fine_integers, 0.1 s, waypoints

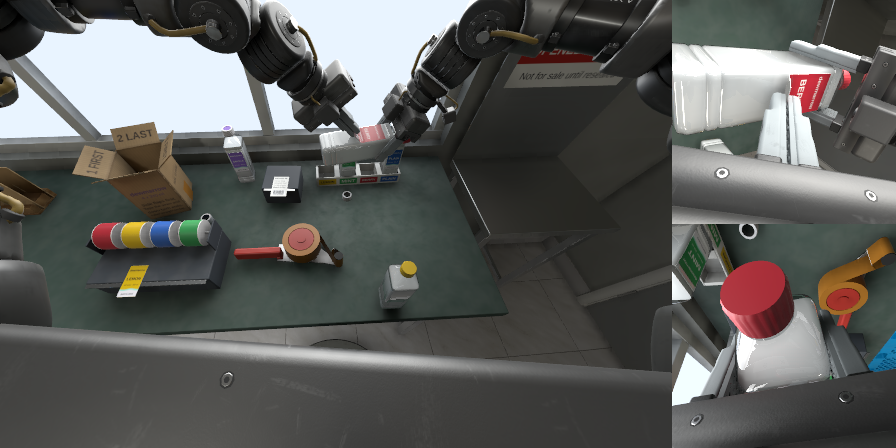R 583 -65 1078, 2 45 -89, -96 -24 -15, 53. L 557 -1 1138, 27 -58 -77, 10 -77 63, 0. Base. Camera 122 5 1425, 56 4 -83, 6 -100 0
58273,-6452,107795,-21824,16379,3708,5327,55739,-147,113849,24534,2455,2906,33,0,0,0

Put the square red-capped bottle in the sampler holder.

58239,-6483,108081,-21839,16152,3797,4363,55676,-177,113725,24643,2451,2917,32,-8,0,0
